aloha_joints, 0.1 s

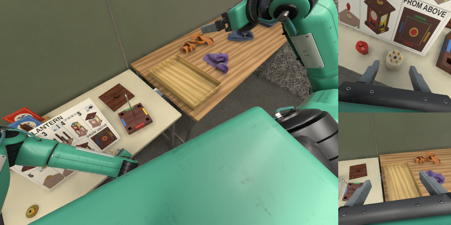R joints 16 71 23 142 -115 89 27, 469 -400 593, 85 0 -53, 14 -97 22, 110. L joints 70 13 -137 113 -156 98 157, 414 135 73, 63 34 -70, 48 -88 0, 68. Torso joints 783. Base. Camera 116 -35 800, 48 -25 -84, -46 -89 0
[1.221, 0.225, -2.389, 1.973, -2.717, 1.714, 2.734, 0.62, 0.284, 1.240, 0.394, 2.472, -2.001, 1.546, 0.463, 1.00, 0.783, 0.000, 0.000, 0.000]

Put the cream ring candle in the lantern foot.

[1.186, 0.261, -2.372, 1.912, -2.765, 1.667, 2.686, 0.62, 0.285, 1.241, 0.391, 2.473, -2.001, 1.545, 0.465, 1.00, 0.783, 0.000, 0.000, 0.000]
